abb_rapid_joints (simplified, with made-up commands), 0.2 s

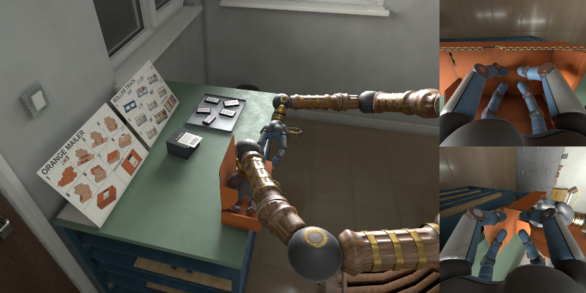R joints 72 57 -87 95 114 -73 -30, 651 -230 870, 4 87 -49, 71 32 63, 45, tips 0 -32 178, 33 0 179, 0 33 179, -33 0 179. L joints 22 86 -99 87 86 -80 19, 714 10 841, 0 0 -100, -68 73 0, 37, tips 0 28 179, 27 -1 179, 0 -29 179, -28 1 179. Torso joints 259. Base. Camera 616 713 1783, 20 -72 -67, -97 -25 -2
T_ROB_R: MoveAbsJ [71.6,57.2,-86.9,94.6,114.4,-72.7,-29.6], v10, fine, tool0;
T_ROB_R: g_MoveTo 45.4;
T_ROB_R: Set_thumb [0.0,-32.2,178.5];
T_ROB_R: Set_index [33.1,0.5,178.8];
T_ROB_R: Set_middle [0.0,32.7,178.7];
T_ROB_R: Set_ring [-32.8,-0.2,178.8];
T_ROB_L: MoveAbsJ [21.6,85.8,-99.5,87.0,86.3,-80.2,19.2], v10, fine, tool0;
T_ROB_L: g_MoveTo 37.2;
T_ROB_L: Set_thumb [0.0,28.0,179.1];
T_ROB_L: Set_index [26.8,-0.6,178.8];
T_ROB_L: Set_middle [-0.1,-28.8,179.2];
T_ROB_L: Set_ring [-28.2,1.5,179.1];
Set_torso [259.5];
Set_base [0.0,0.0,0.0];

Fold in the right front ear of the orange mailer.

T_ROB_R: MoveAbsJ [77.7,55.1,-90.4,101.5,112.7,-72.3,-28.4], v300, fine, tool0;
T_ROB_R: g_MoveTo 45.8;
T_ROB_R: Set_thumb [0.0,-31.8,178.1];
T_ROB_R: Set_index [33.5,0.4,178.9];
T_ROB_R: Set_middle [-0.1,33.2,178.7];
T_ROB_R: Set_ring [-32.5,-0.1,178.7];
T_ROB_L: MoveAbsJ [21.4,84.9,-100.0,86.0,86.4,-80.0,18.3], v30, fine, tool0;
T_ROB_L: g_MoveTo 45.4;
T_ROB_L: Set_thumb [0.0,29.2,179.8];
T_ROB_L: Set_index [26.7,-0.6,179.3];
T_ROB_L: Set_middle [1.5,-36.5,182.4];
T_ROB_L: Set_ring [-34.2,0.5,182.1];
Set_torso [258.3];
Set_base [-0.1,0.1,0.0];
